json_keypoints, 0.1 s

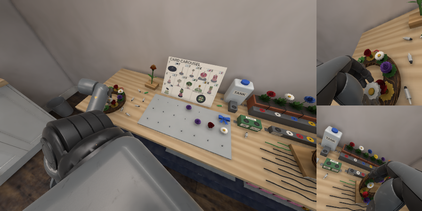R 520 -312 419, 0 0 -100, 100 0 0, 96, tips 17 -13 122, 29 106 123, 6 107 125, -18 107 121. L 216 639 129, 0 -1 -100, -53 -85 0, 34, tips 17 -22 123, 26 -73 124, 6 -73 124, -14 -43 56. Base. Head 45 50. Camera 105 55 648, 46 46 -77, 71 -71 0
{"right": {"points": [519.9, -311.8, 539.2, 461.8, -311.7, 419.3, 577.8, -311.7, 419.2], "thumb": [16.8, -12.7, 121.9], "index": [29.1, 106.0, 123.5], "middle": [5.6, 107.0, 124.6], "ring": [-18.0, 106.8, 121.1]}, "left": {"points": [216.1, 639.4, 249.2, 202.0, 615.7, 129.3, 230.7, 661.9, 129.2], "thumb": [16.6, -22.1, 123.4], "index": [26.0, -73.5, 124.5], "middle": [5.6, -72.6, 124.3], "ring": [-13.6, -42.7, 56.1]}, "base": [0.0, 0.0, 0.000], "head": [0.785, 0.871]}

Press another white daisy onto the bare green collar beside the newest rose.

{"right": {"points": [519.8, -311.8, 539.4, 461.8, -311.8, 419.4, 577.8, -311.8, 419.4]}, "left": {"points": [183.2, 667.6, 237.6, 173.1, 650.4, 117.6, 192.3, 684.9, 117.6], "thumb": [18.1, -37.3, 120.1], "index": [25.0, -65.2, 122.8], "middle": [5.6, -66.3, 122.5], "ring": [-13.4, -42.7, 56.0]}, "head": [0.784, 0.871]}
